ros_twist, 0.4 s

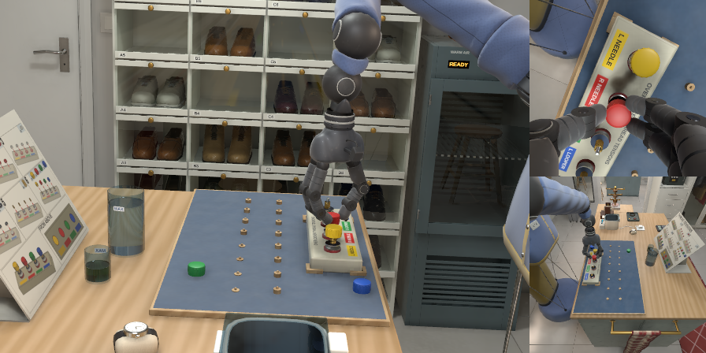R 520 -111 98, 0 0 -100, 91 42 0, 22, tips 0 -25 177, 15 19 178, -15 22 178. Camera 563 1376 610, 6 -96 -29, -100 -8 4

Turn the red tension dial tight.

twist: {linear: {x: 0.000, y: -0.001, z: 0.000}, angular: {x: 0.01, y: 0.01, z: 0.34}}
gripper: {position: 0.034}
thumb: {thumb_x: 0.000, thumb_y: -0.015, thumb_z: 0.001}
index: {index_x: 0.000, index_y: 0.026, index_z: 0.001}
middle: {middle_x: 0.000, middle_y: 0.019, middle_z: 0.000}
